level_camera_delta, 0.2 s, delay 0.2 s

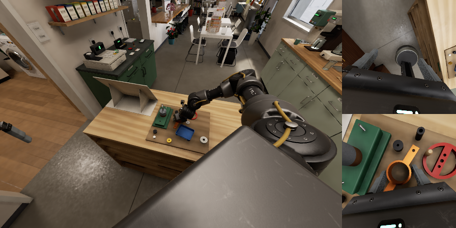R 60 675 536, -17 87 47, 94 0 35, 68. L -542 352 154, 0 100 0, 82 0 57, 110. Head -35 49. Camera 712, 0 76 65, 100 0 0

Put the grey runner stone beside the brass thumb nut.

R500485500500500500502 L500500500
